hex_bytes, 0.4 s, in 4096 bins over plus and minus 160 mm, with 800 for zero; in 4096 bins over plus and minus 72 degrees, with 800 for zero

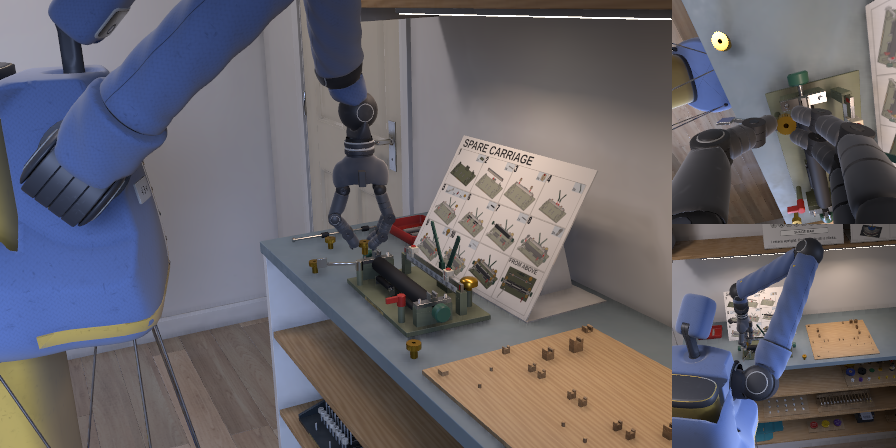R 33 490 1447, 0 100 1, 100 0 5, 15, tips 0 -20 176, 15 18 178, -15 19 178. Base. Camera 597, -1 30 95, 100 5 0

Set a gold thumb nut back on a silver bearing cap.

83980B8158048027FEFF3800800800800800800800800800800800800
